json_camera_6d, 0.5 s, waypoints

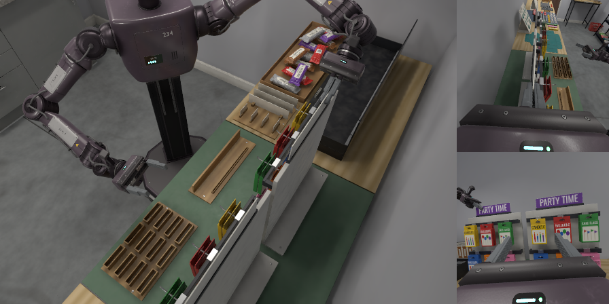R -219 81 966, 86 16 -48, -43 73 -53, 90. L 273 -149 916, -44 89 9, -83 -45 32, 2. Base. Camera 1153, 0 -59 -81
{"right": {"position": [-0.219, 0.081, 0.966], "rotation": [-0.269, -0.660, -0.701, -0.426, 0.734, -0.529], "gripper": 0.090}, "left": {"position": [0.273, -0.149, 0.916], "rotation": [-0.329, -0.070, -0.942, -0.834, -0.446, 0.325], "gripper": 0.002}, "base": [0.000, 0.000, 0.000]}

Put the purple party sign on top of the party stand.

{"right": {"position": [-0.220, 0.081, 0.966], "rotation": [-0.269, -0.661, -0.701, -0.426, 0.734, -0.529], "gripper": 0.090}, "left": {"position": [0.274, -0.149, 0.918], "rotation": [-0.329, -0.063, -0.942, -0.834, -0.448, 0.321], "gripper": 0.026}, "base": [0.000, 0.000, 0.000]}
